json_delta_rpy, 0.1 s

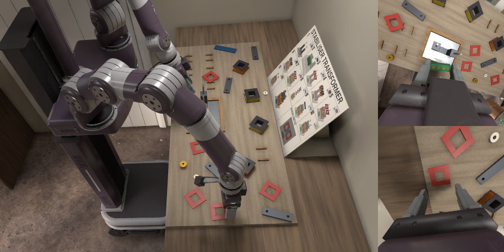R 463 -414 72, -5 -1 -100, -9 100 0, 68. L 345 6 181, 38 1 -93, 20 -98 8, 50. Base. Camera 428 -837 1007, -8 62 -78, 100 1 -9

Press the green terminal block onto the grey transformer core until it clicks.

{"left": {"position": {"x": -0.6, "y": 0.2, "z": -20.7}, "rotation": {"roll": 0.5, "pitch": -0.5, "yaw": -2.9}, "grip": 0.42}}
